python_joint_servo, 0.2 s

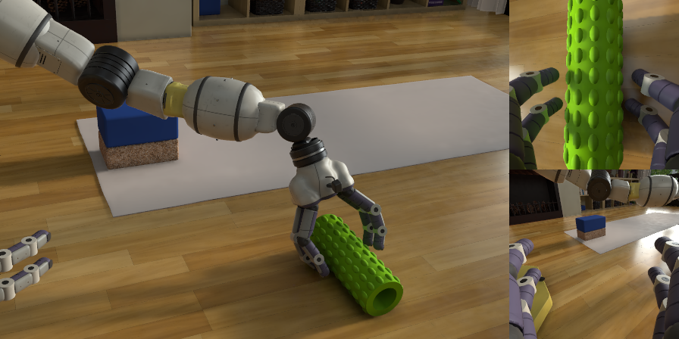R joints -3 34 -5 131 108 -57 12, 448 -119 254, 16 99 -7, 99 -16 -3, 202, tips 29 -117 235, 29 116 235, -29 116 235, -29 -116 235. L joints 80 5 -28 37 41 -59 30, 1166 186 62, 43 -32 -85, -87 -42 -28, 123, tips 29 77 235, 29 -72 235, -29 -72 234, -29 72 234. Torso joints 43. Camera 954 -978 924, -2 87 -49, 100 5 5
right.servo_j([-0.048, 0.588, -0.089, 2.290, 1.878, -0.994, 0.218])
right.gripper.move(0.202)
right.move_thumb(0.029, -0.117, 0.235)
right.move_index(0.029, 0.116, 0.235)
right.move_middle(-0.029, 0.116, 0.235)
right.move_ring(-0.029, -0.116, 0.235)
left.servo_j([1.395, 0.083, -0.495, 0.638, 0.710, -1.037, 0.520])
left.gripper.move(0.123)
left.move_thumb(0.029, 0.077, 0.235)
left.move_index(0.029, -0.072, 0.235)
left.move_middle(-0.029, -0.072, 0.234)
left.move_ring(-0.029, 0.072, 0.234)
torso.move(0.043)

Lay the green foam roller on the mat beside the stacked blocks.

left.servo_j([1.396, 0.082, -0.496, 0.636, 0.709, -1.036, 0.521])
left.move_thumb(0.029, 0.075, 0.235)
left.move_index(0.029, -0.075, 0.235)
left.move_middle(-0.029, -0.074, 0.234)
left.move_ring(-0.029, 0.075, 0.234)
